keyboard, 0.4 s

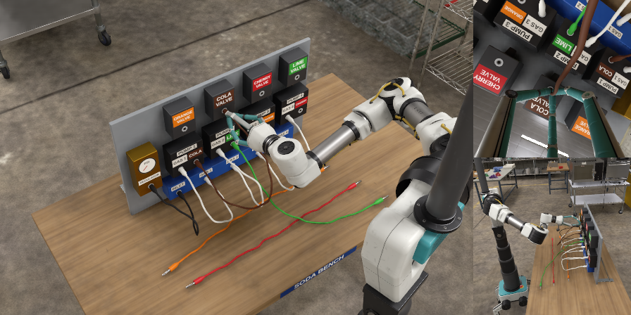R -30 1164 1265, -55 24 80, -82 0 -57, 2, tips 0 -9 198, 6 3 199, -6 4 198. Base. Camera 1492, -1 73 69, 100 1 0

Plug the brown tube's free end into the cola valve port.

> d7 s9 z32
